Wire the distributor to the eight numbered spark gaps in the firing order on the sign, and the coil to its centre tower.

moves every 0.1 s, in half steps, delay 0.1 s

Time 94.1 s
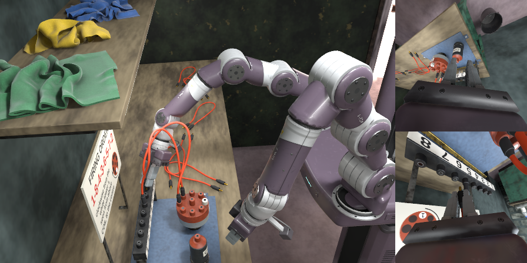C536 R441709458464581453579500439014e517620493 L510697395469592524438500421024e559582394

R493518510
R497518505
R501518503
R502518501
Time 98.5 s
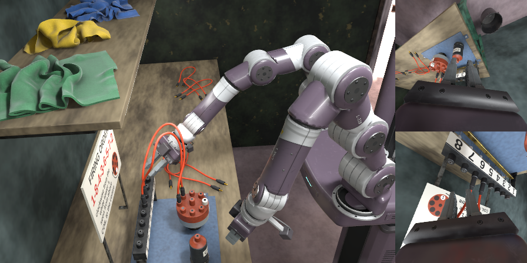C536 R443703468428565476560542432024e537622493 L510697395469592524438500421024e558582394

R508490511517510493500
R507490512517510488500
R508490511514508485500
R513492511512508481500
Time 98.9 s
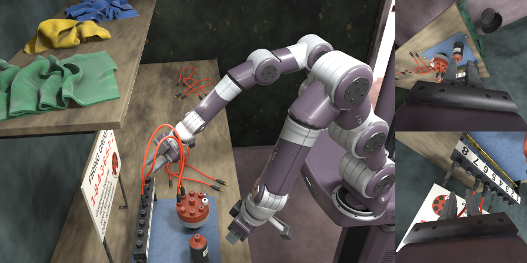C536 R444701471431572490558547433024e540620490 L510697395469592524438500421024e558582394

R515490510508506475500
R520490510503506470500
R527492509497506470500
R530488508491506469500
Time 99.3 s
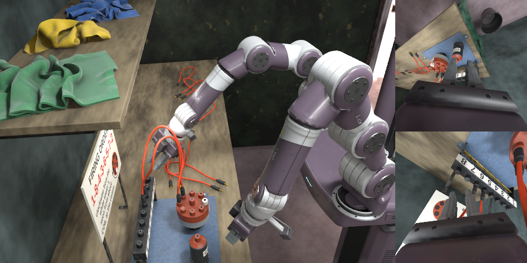C536 R447700473445584497563539433024e533609488 L510697395469592524438500421024e559582394

R537486507485506466500
R540484504482508469500
R545484504478512472500
R547484505477518473500
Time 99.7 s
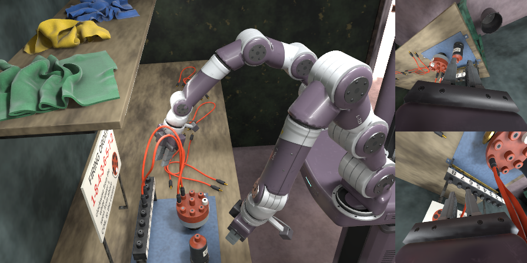C536 R455697474466593490565516426024e531604490 L510697395469592524438500421024e559582394

R550486507481522475500
R554482509484526479500
R559478511486528480500
R561474512488532483500
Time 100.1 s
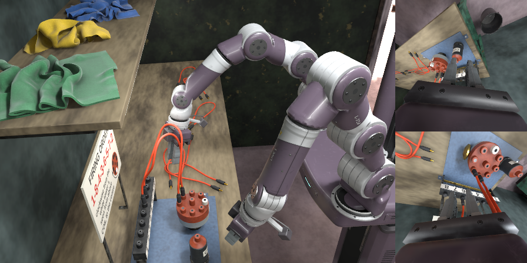C536 R466697474482597483553495415024e533601493 L510697395470592524438500421024e559582394

R563470513491534487500
R564464516494536490500
R565460518496538494500
R565458518496538500500
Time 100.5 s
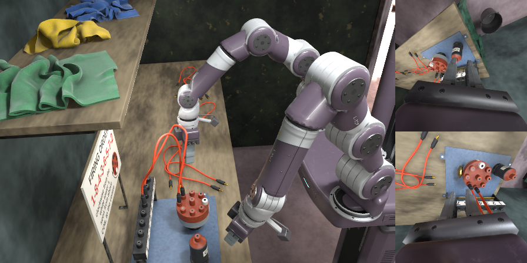C536 R478698476495599487530489405024e537597493 L509698394470592524438500421024e559582394

R509494504499498502500
R486492502
hold
hold
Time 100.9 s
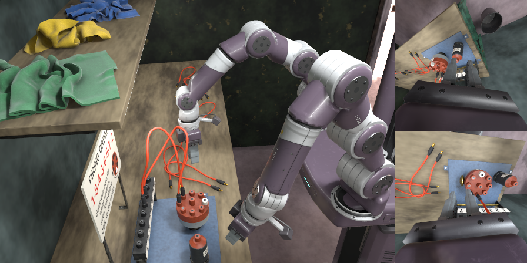C536 R482699477503600491528491405024e535598492 L511697395469592524438500421024e560582394

hold
R492486503
hold
R496488503
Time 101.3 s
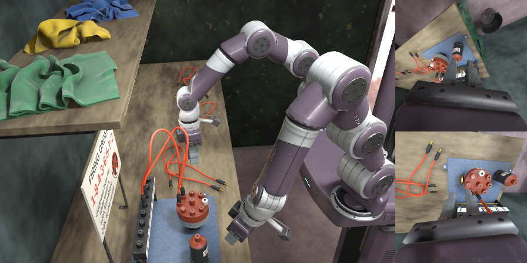C536 R481699476502599490528490405024e535599492 L510697395470592524438500421024e559582394

hold
R494490504
R494492504
R494492504
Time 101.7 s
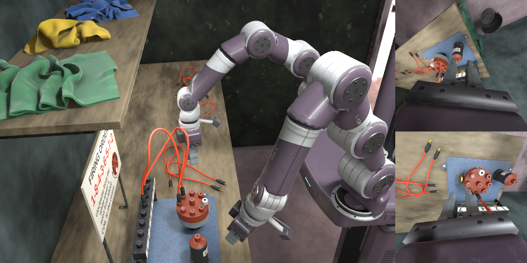C536 R481700476501599490528490405024e535599492 L510697395469592524438500421024e559582394

R496492503
R495492502
R495494502
hold
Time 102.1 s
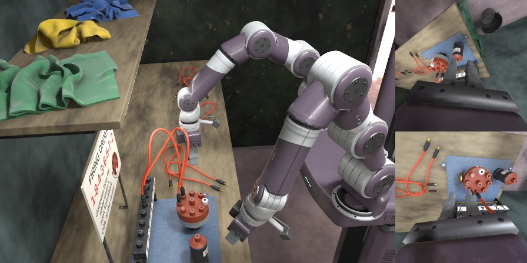C536 R480700475499599489528490405024e535599492 L510697395469592524438500421024e559582394

hold
hold
R502502510503500504540
R506514514506496501540
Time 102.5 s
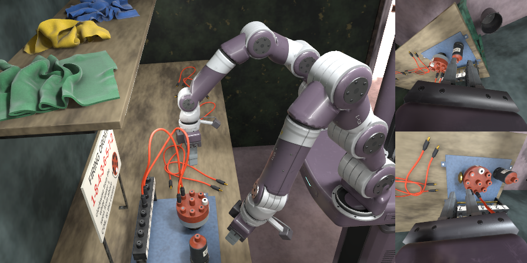C536 R480700476499599489528490405024e535599492 L510697395469592524438500421024e559582394

R513528520511492496540
R518538522515490492531
R524540523516488490500
R532536525515488487500
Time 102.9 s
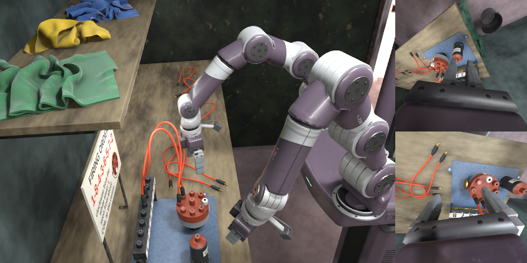C536 R483707479505600498534496406094e532603491 L510697395469592524438500421024e559582394

R541528525513488487500
R546522525511490487500
R548518526511490487500
R549514527509490487500
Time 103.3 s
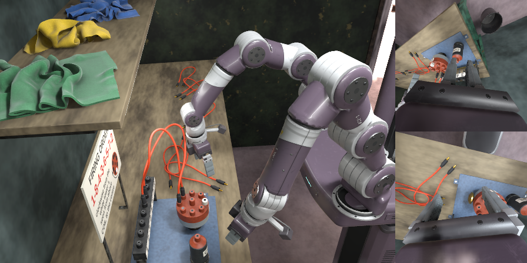C536 R492713484514599507541501409094e530606490 L510697395469592524438500421024e558582394

R552512526507490486500
R550510525506490487500
R545510522505492489500
R538506519505494489500
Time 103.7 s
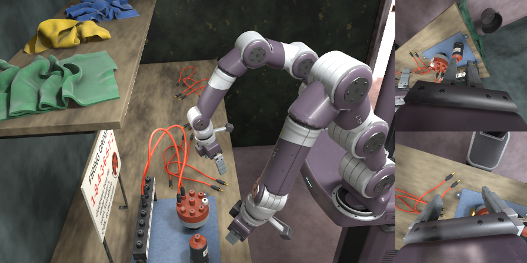C536 R502716490523596514548501413094e531606490 L510697395469592524438500421024e558582394

R523504511504496493500
hold
hold
hold
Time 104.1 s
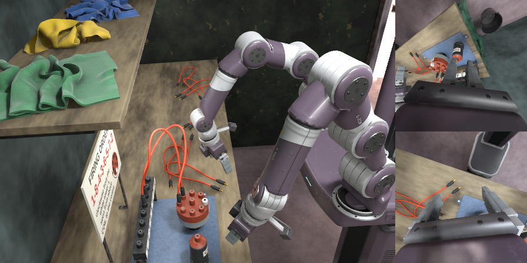C536 R506717492526595516551501414094e531606490 L510697395469592524438500421024e558582394

hold
hold
R500498500
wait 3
R503492499500506504500
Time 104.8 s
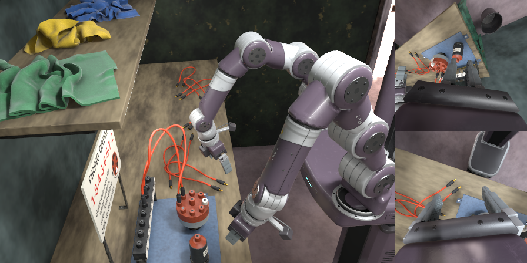C536 R505717491526595516551501414094e531606490 L510697395469592524438500421024e558582394

R504484496501512507500
R506476492500520509500
R507468490501526512500
R507464490500530513500
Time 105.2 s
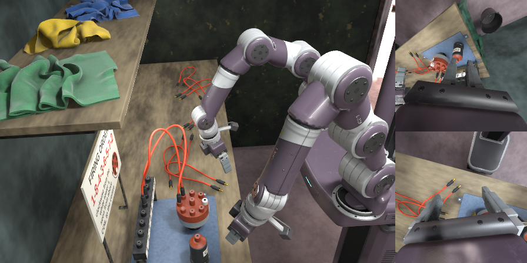C536 R506714490523596515543503410094e533603490 L510697395469592524438500421024e558582394

R506462487500532513500
R506462487499534515500
R506462487497534514500
R508462488496534512500
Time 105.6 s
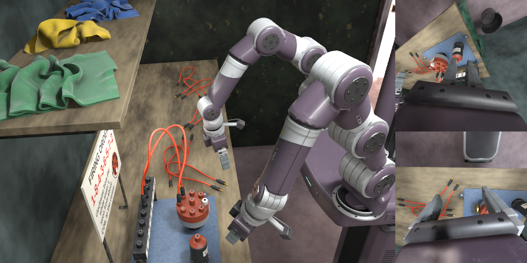C536 R507707488516598510520507402094e541596491 L510697395469592524438500421024e558582394

R508460488496534512500
R506460487496534512500
R506462487496532512500
R508464488495530511500
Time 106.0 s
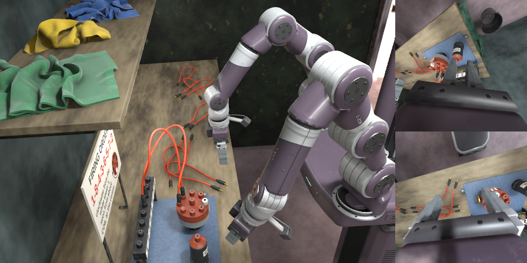C536 R508699485508600505494505400094e549590493 L510697395469592524438500421024e558582394

R508466488495530511500
R506472492496524507500
R504480496497516505500
R504488497
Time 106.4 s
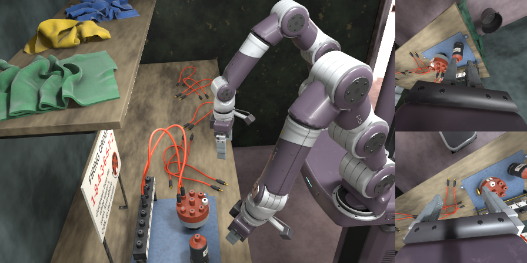C536 R509692482501600501473501404094e557585494 L510697395469592524438500421024e558583394

hold
R502498501498500499500
hold
hold
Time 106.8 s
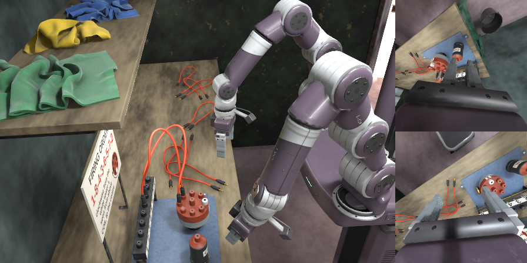C536 R509690482500600500470500405094e558585494 L510697395469592524438500421024e558583394

hold
B500497501
B501491501
B501484500
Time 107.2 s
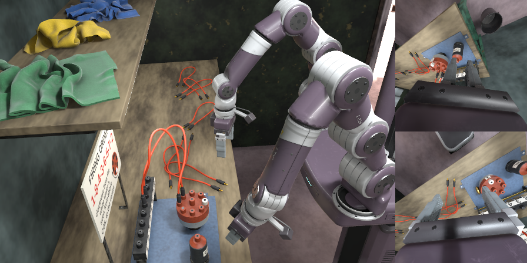C536 R509690482500600500470500405094e558585495 L510697395469592524438500421024e558582394

B501478500
B500471500
B501465500
B501459500
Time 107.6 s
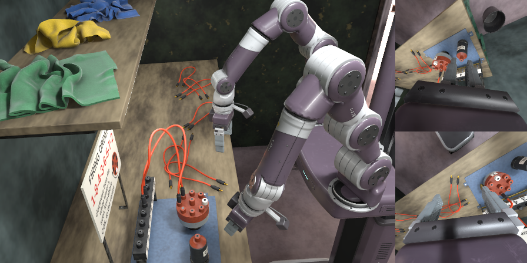C536 R508690491500600500470500405094e557585504 L509697404469592524439500421024e558582403

B501454501
B501449501
B502445501
B502440500
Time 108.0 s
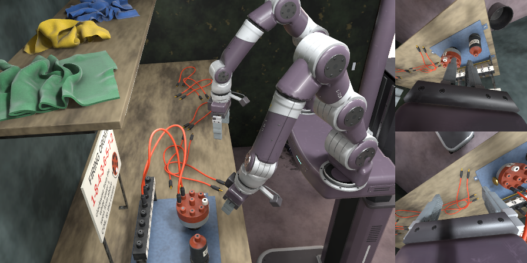C536 R507690510500600500470500405094e556585523 L508697423469592524439500421024e557582422

B502436500
B502433501
B502431501
B502429501
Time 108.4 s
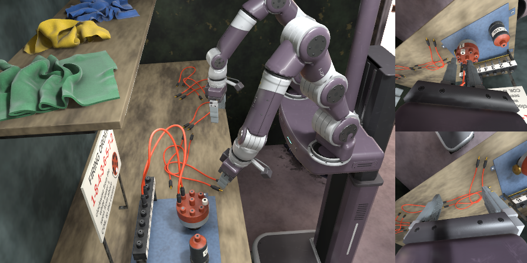C536 R505690537500600500470500405094e554585550 L506697450469592524439500421024e555582449

B502427500
B502425501
B502426501
B502426501
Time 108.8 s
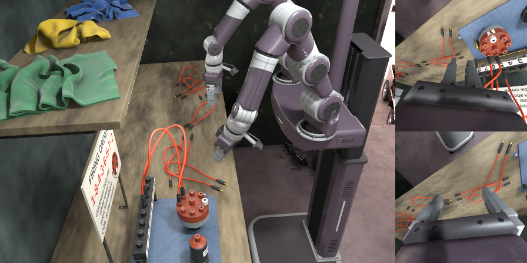C536 R503690568500600500470500405094e551585580 L504697481469592524439500421024e553583480

B502427500
B502428500
B502430501
B502433501
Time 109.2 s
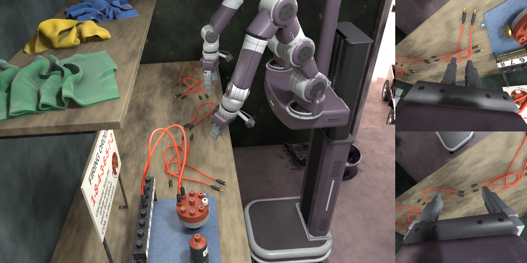C536 R500690599500600500470500405094e549585612 L502697512469592523439500421024e550582511

B502435501
B502440500
B502444500
B501448500
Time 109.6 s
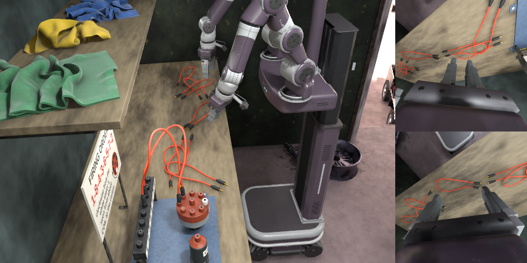C536 R498691627500600499471499404094e547585639 L500697540469592523439500421024e548583539

B501453501
B501459501
B501465500
B501471500
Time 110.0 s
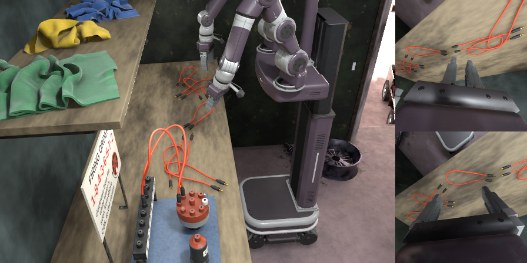C536 R496690647500600499471499404094e545585660 L499697560469592523439500420024e547582559

B501477500
B501483500
B500489500
hold
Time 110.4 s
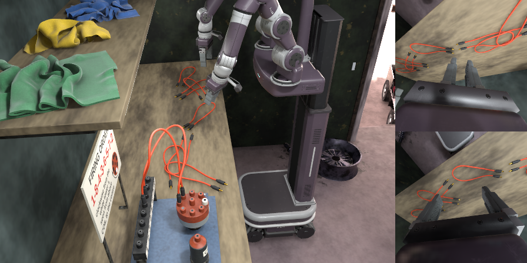C536 R495691658500600499471499404094e544585670 L497697571469592523439500420024e546583569

hold
hold
hold
hold
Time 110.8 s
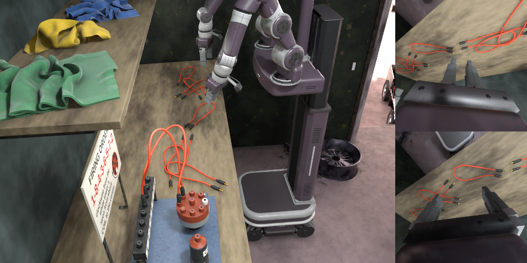C536 R496690658500600500471500404094e544585671 L498697571469592523439500420024e546582570

hold
hold
hold
hold
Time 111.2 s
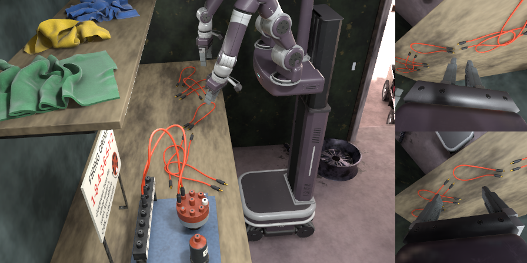C536 R495690658500600500471500404094e544585671 L498697571469592523439500420024e546582570

R502502501500500500460
R503514504500502500460
R505532507500506500460
R510554512500512500469
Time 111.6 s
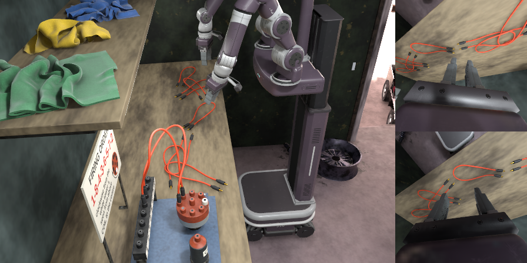C536 R495692658500600500470500405054e543585671 L498697571469592523439500420024e546583570

R512572512502514501500
R513584513502516501500
R513590513501516503500
R513592515499518502500
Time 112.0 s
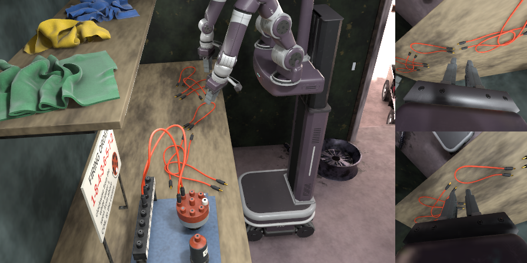C536 R497707661501600500461501408023e535591670 L498697571469592523439500420024e546583570

R514594516499518502500
R514594516499518502500
R514592516500518500500
R513588515500518500500
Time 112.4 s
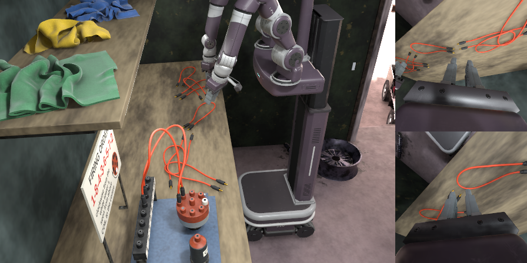C536 R500727664500600500449500414023e524604669 L498697571469592523439500420024e546582570

R512580512499516502500
R509562509499512502500
R505542507501508503500
R504522504
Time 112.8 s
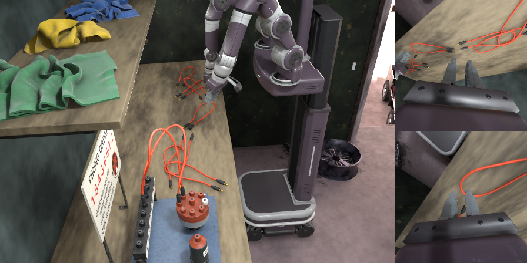C536 R502744666501600500440500420023e515618669 L498697571469592523439500420024e546582570

R504506502499502502500
hold
R502498501500500500500
hold
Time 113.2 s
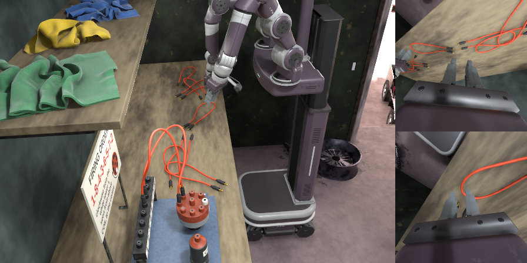C536 R502747667500600500438500421023e514620669 L498697571469592523439500420024e546582570

hold
R500512500500504500500e504516500
R498526499500508500500e506530501 Le504504502
R498532499500510500500e504536500 Le500502500
R498530499499510502500e500534500
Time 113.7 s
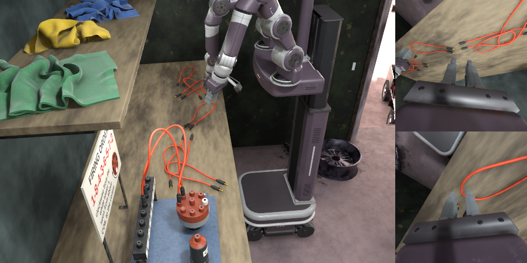C536 R502750666500600500436500423023e514624669 L498697571469592523439500420024e547583571

R502528501e502530501 Le498502499
R502522501500504500500e500524500
R502518501500502500500e502520501 Le498500499
R502516501e500520500
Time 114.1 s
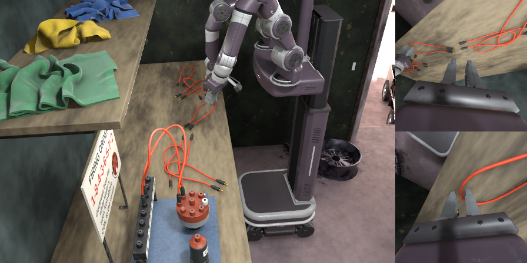C536 R502756666500600500432500427023e514630669 L498697571469592523439500420024e547583571

R502510501e500512500
Re500504500
R502502501
R502502501500500500477
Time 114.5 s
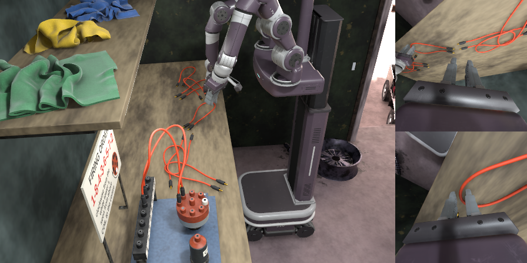C536 R502758666500600500432500427023e515632669 L498697571469592523439500420024e547583571

hold
hold
hold
hold
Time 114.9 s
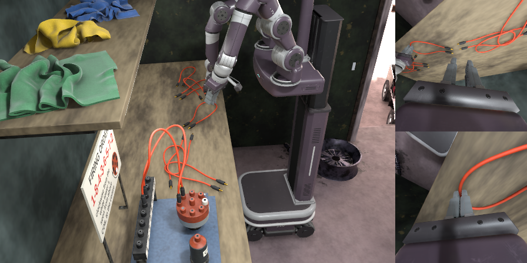C536 R502758667500600500432500427006e515632669 L498697571469592523439500420024e546583571

hold
R503482499 Le491494496
R503462499499498502500
R502446496499492502500
R503440495501486503500
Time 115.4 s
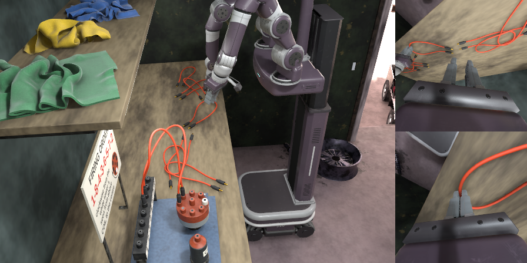C536 R502754666499600500432500426006e516628669 L497697571469592523439500420024e545582570

R498440490501476503500
R495444488501466503500
R493450488502462505500
R492452485502464505500
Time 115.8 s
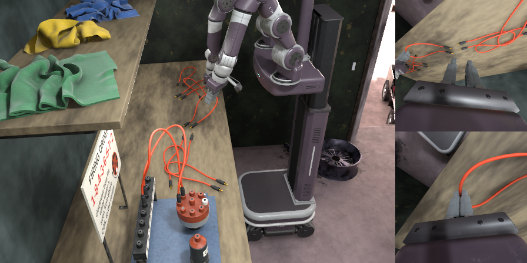C536 R501742664497600500446498416006e521617668 L498697571469592523439500420024e545582570

R494456486502464505500
R494456486502462505500
R493458488504462506500
R493460488504464506500
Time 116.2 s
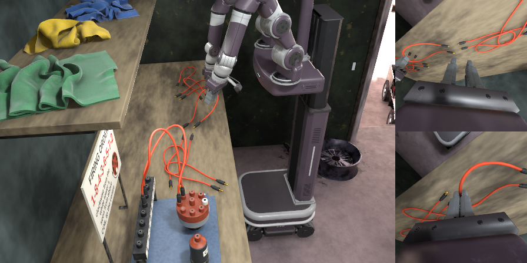C536 R499733661492600500471498404006e526609667 L498697571469592523439500420024e545582570

R491460487504464506500
R492460485504464506500
R494462486506464505500
R493460488506464505500
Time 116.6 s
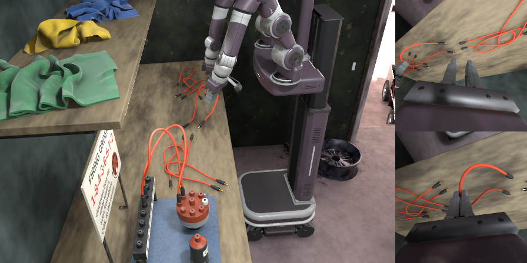C536 R497724658488599500498500400006e531603666 L498697571469592523439500420024e545582570

R491460487505464507500
R491462487505462507500
R492462485505464507500
R494462486506464505500
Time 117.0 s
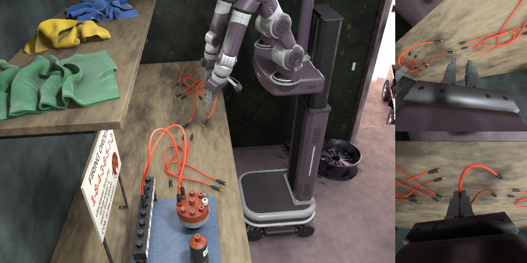C536 R495716655482598501525505403006e536598666 L498697571469592523439500420024e545582570

R493462488508464506500
R491462487507464508500
R492460485507464508500
R492460485510464507500
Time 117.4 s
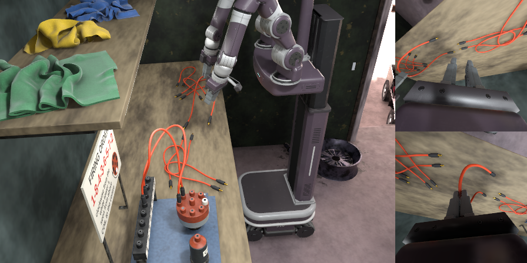C536 R493708652477597500550512414006e541593666 L498697571469592523439500420024e545582570

R491462487510466507500
R491462487509466509500
R492462485509466509500
R492460485509464509500
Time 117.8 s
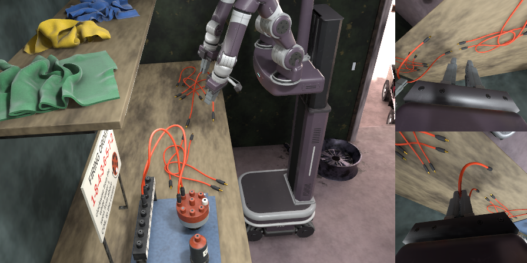C536 R490700648472596500569521431006e545589666 L498697571469592523439500420024e545582570

R492460485512464508500
R492462485512466508500
R491462482511466510500
R491464482511466510500
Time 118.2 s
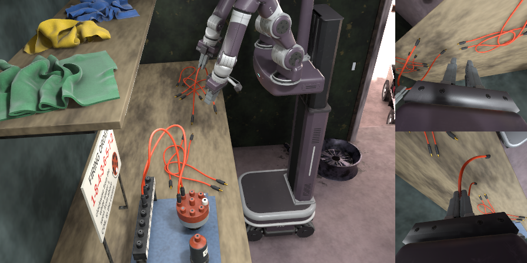C536 R488692645466594500583530453006e550586666 L498697571469592523439500420024e545582570

R491464482513466511500
R492464480513468511500 L503500504500500500540
R491466478513468511500 L502506510504502500540
R490474475513470511500 L502514519509504500540
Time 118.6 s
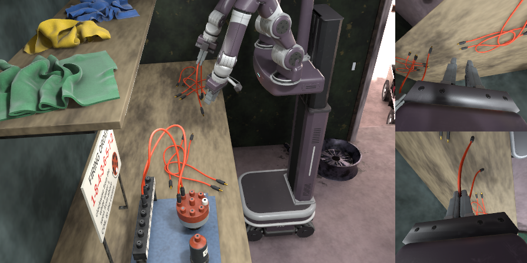C536 R486684641459591499589540479006e553584667 L498697571469592523439500420029e545582570

R493496470508478511500 L502526532513506502521
R495516469503488508500 L503536544517508502500
R498520477 L504542546518510504500
R500516487 L503544548517510506500
